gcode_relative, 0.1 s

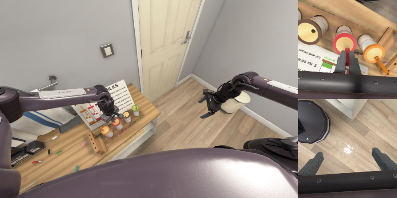R 387 -420 250, 9 25 -96, 94 -34 0, 110. L 452 184 171, 1 10 -100, -75 66 6, 7. Base. Camera 127 -15 831, 57 -10 -82, -18 -98 0

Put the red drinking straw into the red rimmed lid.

T2 G91 G1 X0.0 Y0.0 Z0.0 A0.0 B0.0 C0.0 S4.0
